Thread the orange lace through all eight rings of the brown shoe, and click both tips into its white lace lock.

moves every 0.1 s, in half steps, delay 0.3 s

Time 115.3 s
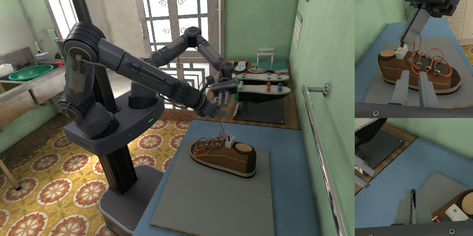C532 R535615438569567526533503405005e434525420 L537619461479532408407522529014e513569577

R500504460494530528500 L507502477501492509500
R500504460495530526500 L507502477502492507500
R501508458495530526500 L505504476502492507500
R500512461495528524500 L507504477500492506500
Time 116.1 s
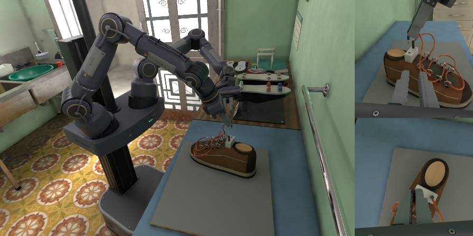C532 R537618422544590497492501400005e447531453 L541621451486531406402512518014e518572571

hold
hold
R496506499
R497512497
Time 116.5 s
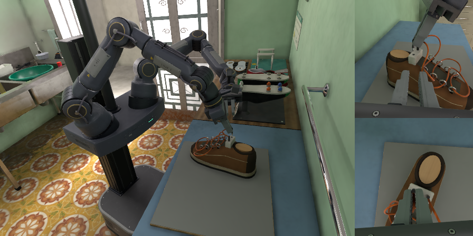C532 R537623421542591496490500401005e449533453 L542622449487531406402508516014e519572569

R497516497
R496512499
R496512500
R496516500
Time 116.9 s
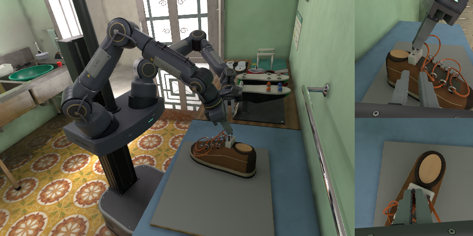C532 R537625421542591496490500401005e450533452 L542622449487531406402509516014e519572569

R498522499
R498526499
R496532499
R494536500
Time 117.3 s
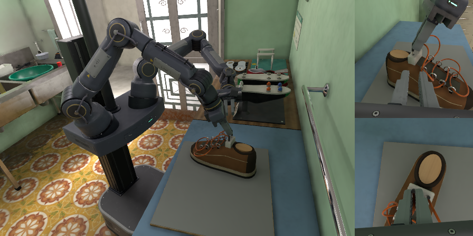C532 R537625421544590495489500401005e450533452 L541622449487531406402509516014e519572569

hold
hold
hold
hold
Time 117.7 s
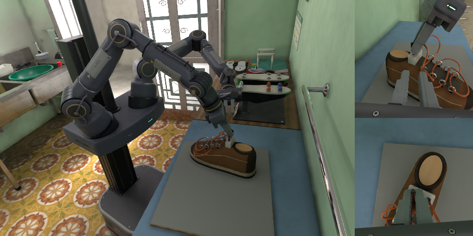C532 R538627421545589495490500401005e451534452 L541622449487531406402509516014e519572569

R491514501
R489506500
R489504500
hold
hold
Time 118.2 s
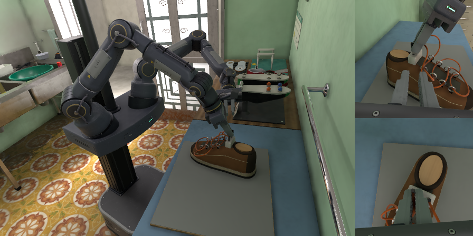C532 R538627421544590495490500401005e450534452 L542622449487531406402509516014e519572569

hold
R494496500
R494494500499500497500
R497492501499500487500
R499490502498500478500
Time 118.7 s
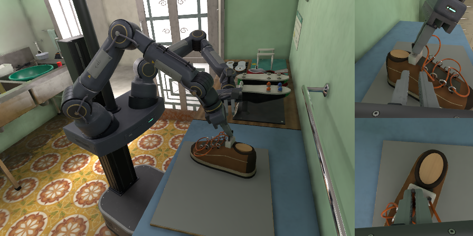C532 R537628421543590496490500401005e450534452 L542622449487531406402509516014e519572569

R499492502498502482500
R497496501499500491500
hold
R498500499500500500500
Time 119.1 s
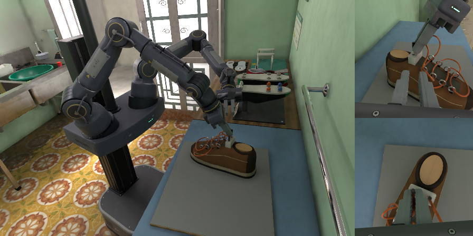C532 R537626422551586495490500401005e447531450 L542622449487531406402509516014e519572569

hold
R498498499
hold
R496502499
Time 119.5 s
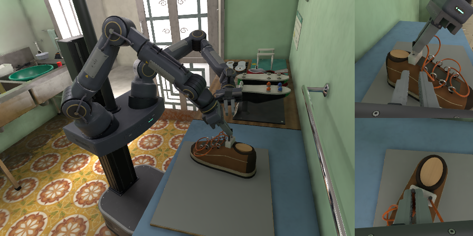C532 R537626422553585494489500401005e447531450 L542622449487531406402509516014e519572569

R496508499
R496510500
R497508501
R498506499
R498506499
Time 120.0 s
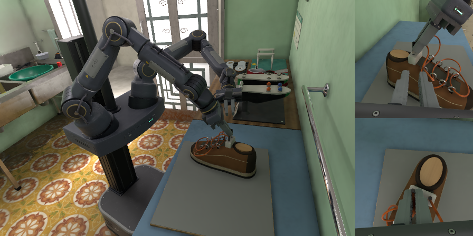C532 R537627422552585494489500401005e448531449 L542622449487531406402509516014e519572569

R498506499
hold
hold
R500508500
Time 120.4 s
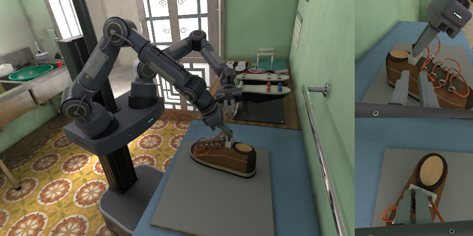C532 R537628422553585494489500401005e448531449 L541622449487531406402509516014e519572569

R500512500
hold
hold
hold
R498502499 L498498499
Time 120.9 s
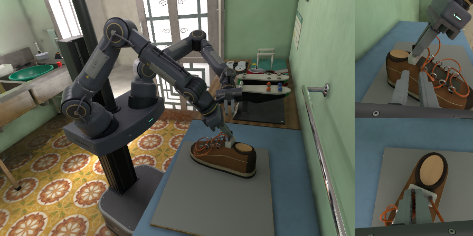C532 R537629422553585494489500401005e448532449 L541622449487531406402509516014e519572569

R498498499
hold
hold
R498498499500500500510
R498498499500500500508
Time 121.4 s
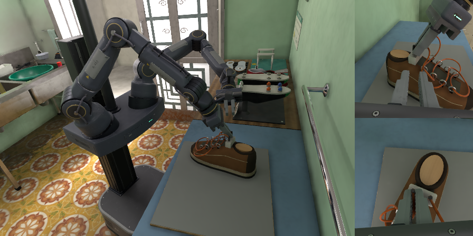C532 R537629421552585494489500401005e448532449 L542622449487531406402509516014e519572569

hold
hold
hold
R496494500500500504500
R496490500502500511500
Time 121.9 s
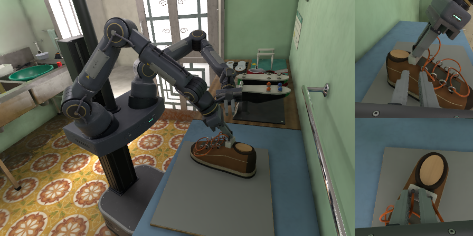C532 R537629421552585494489500401013e448532449 L542622449487531406402509516014e519572569

R496488500503500516500
R496488499501500515500
R496492500500500511500
hold
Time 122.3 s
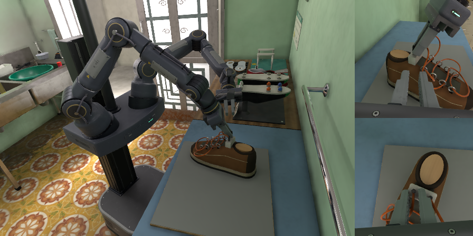C532 R537627422546588495489500401013e449533452 L542622449487531406402509516014e519572569

R496498499
hold
hold
hold
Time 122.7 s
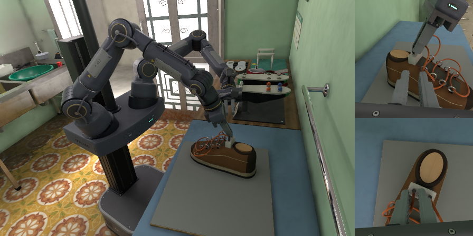C532 R537627422542591495489500401013e450534453 L542622449487531406402509516014e519572569

R498498499500500500487
hold
hold
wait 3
R498502499
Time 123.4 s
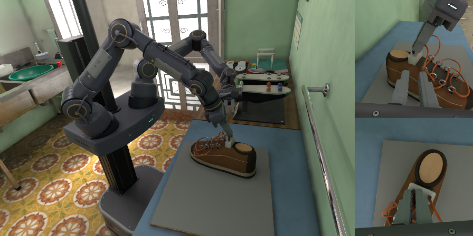C532 R537627421542591495489500401005e450534453 L542622449487531406402509516014e519572569

R498506499
R498510499
R498514499
R498520499
R498522499
R498518499
hold
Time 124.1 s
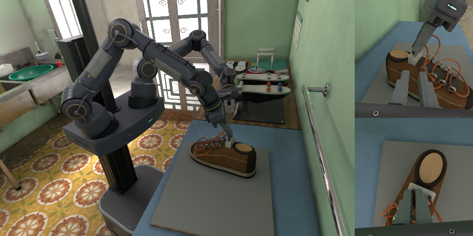C532 R537627421543590495489500401005e451534453 L541622449487531406402509516014e519572569

hold
hold
R496510500
R496502500
R494496500
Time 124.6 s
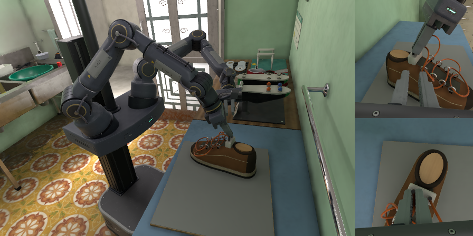C532 R537628421543590495489500401005e451534452 L541622449487531406402509516014e519572569

hold
hold
R494496500500500500510
hold
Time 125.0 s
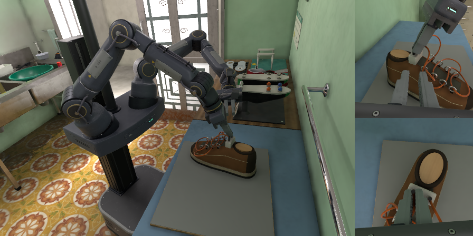C532 R537628421542591495489500401005e451534453 L542622449487531406402509516014e519572569

hold
hold
R497494501
R498472499
R498448499500498500500
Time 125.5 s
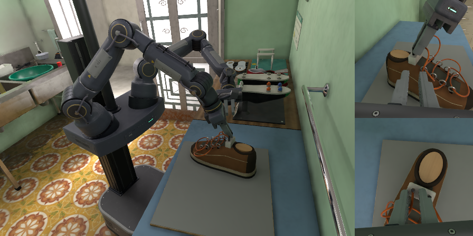C532 R536627421542591495489500401015e450534453 L542622449487531406402509516014e519572569

R491438495497488497500
R485442490492478493531
R480458486488470491500
R478472485488466491500
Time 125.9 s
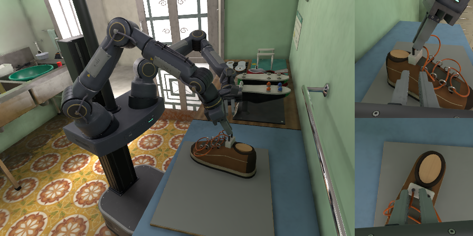C532 R536621421542591496490500400015e447531453 L542622449487531406402509516014e519572569

R476482485488466491500
R476484485488466491500
R477486487488466491500
R478484485488466491500
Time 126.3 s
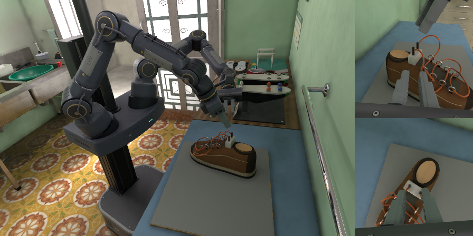C532 R533613419548588499512492401037e440524446 L542622449487531406402509516014e519572569

R476484485488466491500
R475484486488466491500
R475486486488466491500
R476486485488466491500
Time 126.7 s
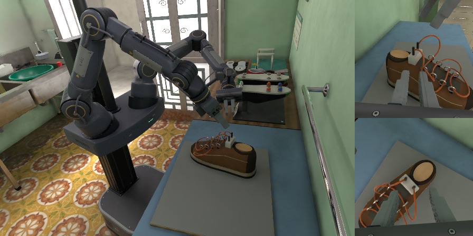C532 R529610416553585503534482408046e433520437 L542622449487531406402509516014e519572569

R476486485488466491500
R477484487488466491500
R477484487488466491500
R475486486488464491500
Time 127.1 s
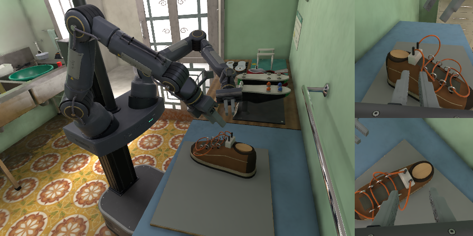C532 R524608413557582510554472420046e426518427 L542622449487531406402509516014e519572569

R475486486488466491500
R477486487488468491500
R484490492493480495500
R493496497498492499500
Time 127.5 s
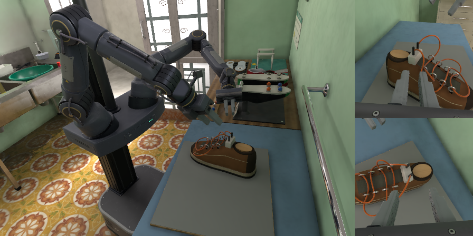C532 R520605410558579517569462439046e420518419 L542622449487531406402509516014e519572569

hold
hold
hold
hold
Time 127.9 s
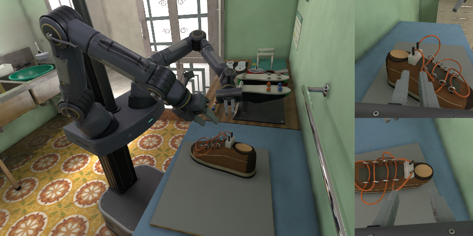C532 R517603409558579521575458449046e418518417 L542622449487531406402509516014e519572569

hold
hold
hold
hold
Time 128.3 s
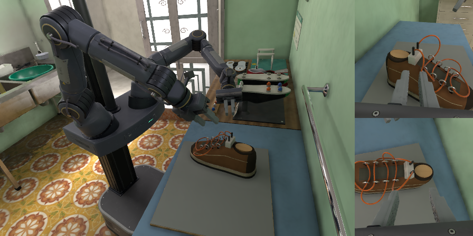C532 R517603409558579521575458449046e418518417 L542622449487531406402509516014e519572569

hold
hold
hold
hold
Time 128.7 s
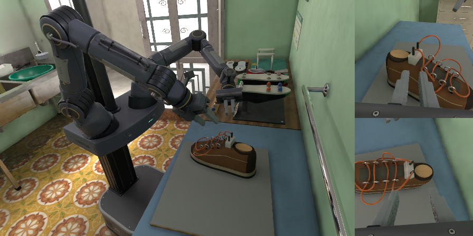C532 R518603409558579521575458449046e418518417 L542622449487531406402509516014e519572569

done
